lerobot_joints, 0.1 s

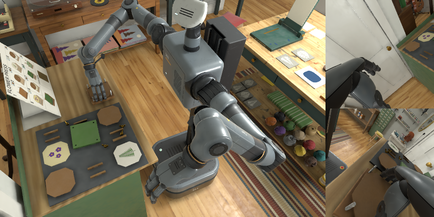R joints 34 92 -47 116 123 -56 -73, 452 -281 29, 5 1 -100, -3 100 1, 96, tips 17 -20 118, 30 112 120, 6 113 123, -18 110 120. L joints -27 79 72 122 96 -98 17, 371 480 367, 0 0 -100, -100 0 0, 96, tips 17 13 122, 29 -106 123, 6 -107 125, -18 -107 121. Torso joints 647. Base. Camera 495 723 1046, -25 -57 -78, -92 40 0
{"right_j1.pos": 34.0, "right_j2.pos": 91.6, "right_j3.pos": -46.8, "right_j4.pos": 116.2, "right_j5.pos": 123.3, "right_j6.pos": -56.3, "right_j7.pos": -73.2, "right_grip.pos": 100, "right_thumb_x.pos": 16.7, "right_thumb_y.pos": -20.2, "right_thumb_z.pos": 117.6, "right_index_x.pos": 29.7, "right_index_y.pos": 112.2, "right_index_z.pos": 120.2, "right_middle_x.pos": 5.6, "right_middle_y.pos": 112.8, "right_middle_z.pos": 122.7, "right_ring_x.pos": -18.3, "right_ring_y.pos": 110.2, "right_ring_z.pos": 119.8, "left_j1.pos": -26.8, "left_j2.pos": 78.7, "left_j3.pos": 71.8, "left_j4.pos": 121.8, "left_j5.pos": 95.9, "left_j6.pos": -98.1, "left_j7.pos": 17.3, "left_grip.pos": 100, "left_thumb_x.pos": 16.9, "left_thumb_y.pos": 12.7, "left_thumb_z.pos": 121.9, "left_index_x.pos": 29.1, "left_index_y.pos": -106.0, "left_index_z.pos": 123.5, "left_middle_x.pos": 5.6, "left_middle_y.pos": -106.9, "left_middle_z.pos": 124.6, "left_ring_x.pos": -18.0, "left_ring_y.pos": -107.0, "left_ring_z.pos": 121.0, "t1.pos": 646.6, "forward.pos": 0.0, "left.pos": 0.0, "turn_left.pos": 0.0}

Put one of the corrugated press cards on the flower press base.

{"right_j1.pos": 34.0, "right_j2.pos": 91.6, "right_j3.pos": -46.8, "right_j4.pos": 116.2, "right_j5.pos": 123.2, "right_j6.pos": -56.3, "right_j7.pos": -73.2, "right_grip.pos": 100, "right_thumb_x.pos": 16.8, "right_thumb_y.pos": -22.7, "right_thumb_z.pos": 116.6, "right_index_x.pos": 29.7, "right_index_y.pos": 114.7, "right_index_z.pos": 119.2, "right_middle_x.pos": 5.6, "right_middle_y.pos": 114.7, "right_middle_z.pos": 121.1, "right_ring_x.pos": -18.3, "right_ring_y.pos": 112.6, "right_ring_z.pos": 118.2, "left_j1.pos": -26.8, "left_j2.pos": 78.7, "left_j3.pos": 71.8, "left_j4.pos": 121.8, "left_j5.pos": 95.9, "left_j6.pos": -98.1, "left_j7.pos": 17.3, "left_grip.pos": 100, "left_thumb_x.pos": 16.9, "left_thumb_y.pos": 12.7, "left_thumb_z.pos": 121.9, "left_index_x.pos": 29.1, "left_index_y.pos": -106.0, "left_index_z.pos": 123.5, "left_middle_x.pos": 5.6, "left_middle_y.pos": -106.9, "left_middle_z.pos": 124.6, "left_ring_x.pos": -18.0, "left_ring_y.pos": -107.0, "left_ring_z.pos": 121.0, "t1.pos": 646.7, "forward.pos": 0.0, "left.pos": 0.0, "turn_left.pos": 0.0}
